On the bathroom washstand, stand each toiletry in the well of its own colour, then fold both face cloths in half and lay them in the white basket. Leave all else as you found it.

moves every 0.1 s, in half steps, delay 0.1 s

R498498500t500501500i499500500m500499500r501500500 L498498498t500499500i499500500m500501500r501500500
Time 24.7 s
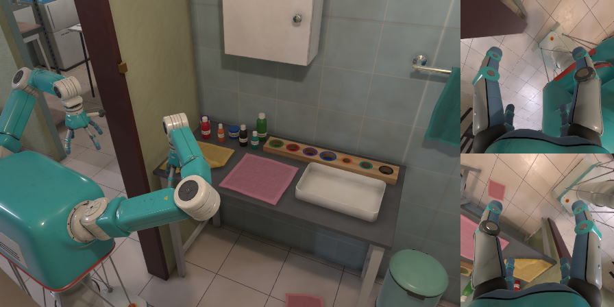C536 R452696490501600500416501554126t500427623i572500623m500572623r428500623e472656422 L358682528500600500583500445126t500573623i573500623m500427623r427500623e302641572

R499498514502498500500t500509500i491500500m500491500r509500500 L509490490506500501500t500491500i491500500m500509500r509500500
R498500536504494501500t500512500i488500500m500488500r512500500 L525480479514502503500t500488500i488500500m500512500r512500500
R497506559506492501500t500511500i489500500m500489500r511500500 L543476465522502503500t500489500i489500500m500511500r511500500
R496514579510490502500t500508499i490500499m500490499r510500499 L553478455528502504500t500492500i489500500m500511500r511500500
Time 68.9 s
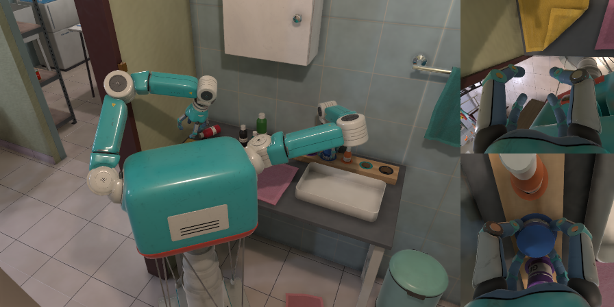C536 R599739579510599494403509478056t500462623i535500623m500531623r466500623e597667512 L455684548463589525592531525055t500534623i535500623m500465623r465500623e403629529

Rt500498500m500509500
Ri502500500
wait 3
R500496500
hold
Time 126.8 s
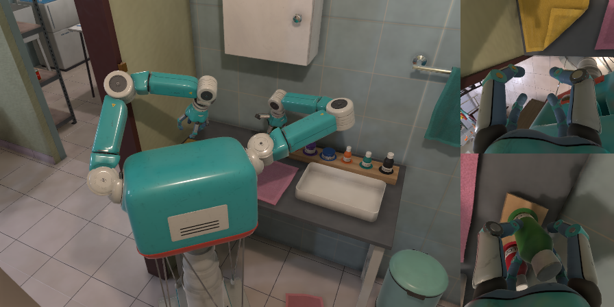C536 R544726608502592538573473562056t500461623i531500623m500531623r462500623e593665536 L455684548463589525592531525055t500534623i535500623m500465623r465500623e403629529

Rr499500500
hold
hold
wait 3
R498482498500498500500
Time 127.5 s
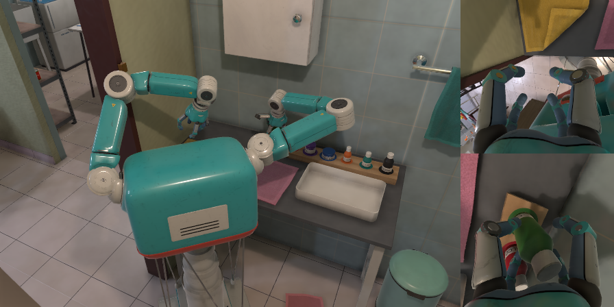C536 R544726608502592538573473562068t500459623i540500623m500540623r459500623e593665536 L455684548463589525592531525055t500534623i535500623m500465623r465500623e403629529

R499454494500496500500
R498436483498488502500t500508500i492500500m500492500r508500500
R495434470496474501500t500512500i488500500m500488500r512500500
R490442461494466501500t500512500i488500500r512500500
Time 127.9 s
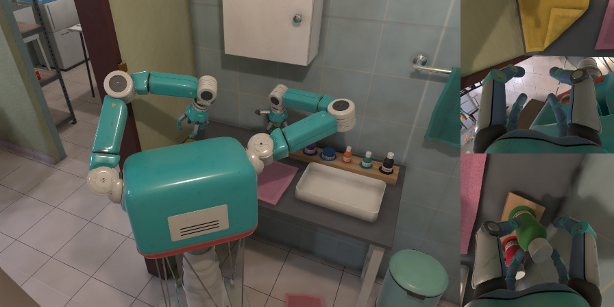C536 R543718606500593538571473566066t500460623i539500623m500539623r460500623e593666534 L455684548463589525592531525055t500534623i535500623m500465623r465500623e403629529

R486456456494464499500t500505499i493500499m500493499r508500499e509518479
R482470453494464499500t500502500i497500500m500498500r503500500e508520483
R479482450494462499500t500505499i494500498m500494498r507500498
R475490447492462498500t500511497i485500495m500486495r515500495
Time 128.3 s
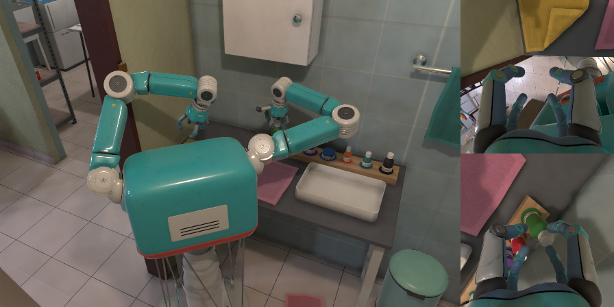C536 R540708596490594533548476584045t500471623i528500623m500529623r471500623e596670528 L455684548463589525592531525055t500534623i535500623m500465623r465500623e403629529

R475494449492464498500t500502499i497500499m500497499r504500499
R473496455494464499500t500497501i504500502m500503502r496500502
R474498459494464499500r492500503
R477504466496468499500
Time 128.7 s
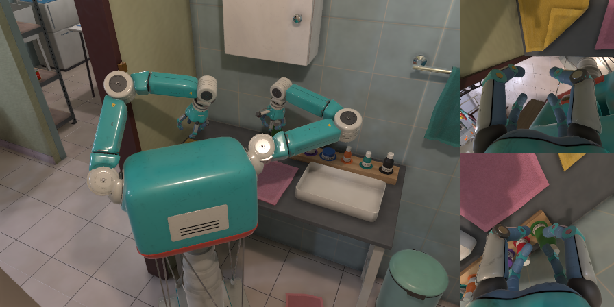C536 R535707586485595526525479594034t500475622i522500621m500523621r478500621e596671526 L455684548463589525592531525055t500534623i535500623m500465623r465500623e403629529

R483514476496476499500
R491516486498486500500
hold
hold
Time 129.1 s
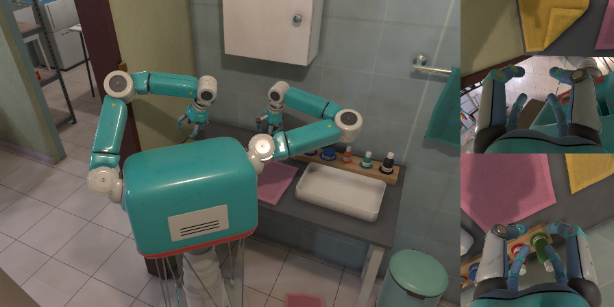C536 R531710581482596521507480598041t500472623i527500623m500527623r473500623e597672526 L455684548463589525592531525055t500534623i535500623m500465623r465500623e403629529

hold
B502500504
B508500516
B516501534
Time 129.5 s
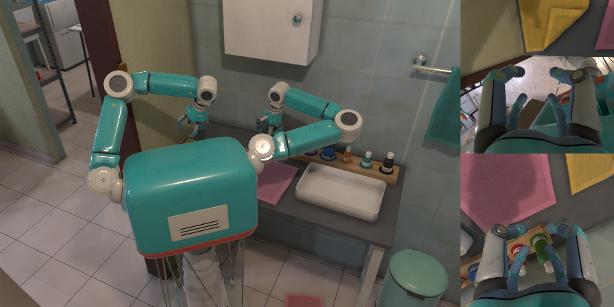C536 R531710581482596521507480598041t500472623i528500623m500527623r473500623e597672526 L455684548463589525592531525055t500534623i535500623m500465623r465500623e402629529

R495500503 B524501551
B529502562
R498498502 L498498502 B531502567
B531504565
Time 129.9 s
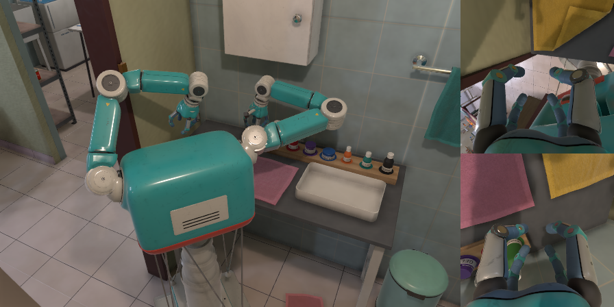C536 R514710599479596518494480598041t500472623i528500623m500527623r472500623e587672553 L443684557460589520588531537055t500534623i535500623m500465623r465500623e394629531

B529505554
B525507538
B518508517
R505498497500500500500 L505498497 B508510496
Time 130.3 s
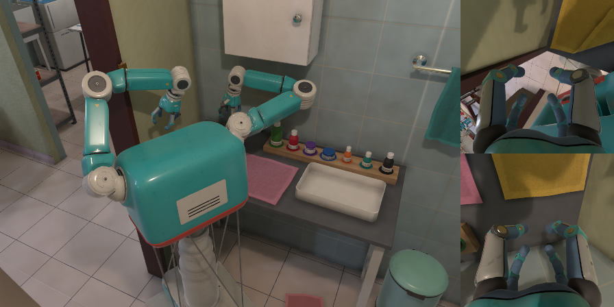C536 R486710621476596513474481595041t500472623i528500623m500527623r472500623e566671591 L425684565456589511578531554055t500534623i535500623m500465623r465500623e382629529

B495510491
B480510503
B465507528
R498496498 L499496496 B453504545
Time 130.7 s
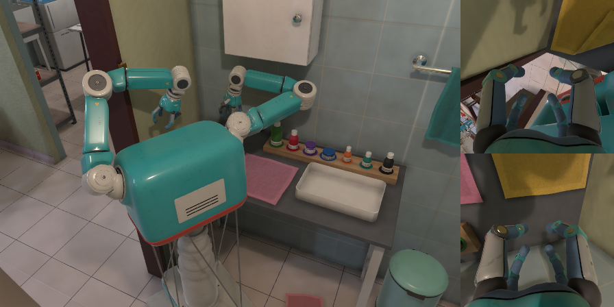C536 R491711618476596514478481596041t500472623i528500623m500527623r472500623e570672585 L428684564457589513580531551055t500534623i535500623m500465623r465500623e384629530

B445503554
B441502556
B443502554
B451503550
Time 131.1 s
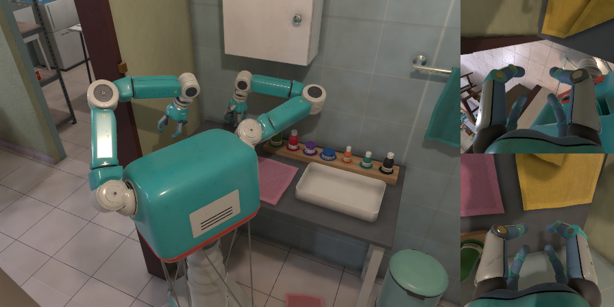C536 R495710603476596512471481594041t500472623i528500623m500527623r472500623e577671576 L436684545456589510576531556055t500534623i535500623m500465623r465500623e394629509

B464503544
B479503537
B490503521
R499498504 L497500505 B495502495
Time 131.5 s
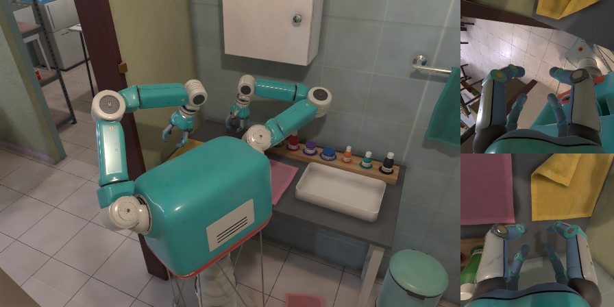C536 R495710593475596511465480591041t500472623i528500623m500527623r472500623e578671573 L441684531455589507572531562055t500534623i535500623m500465623r465500623e401629492

B496502470
R507496495 B497502449
L503496497 B497501438
B497500434
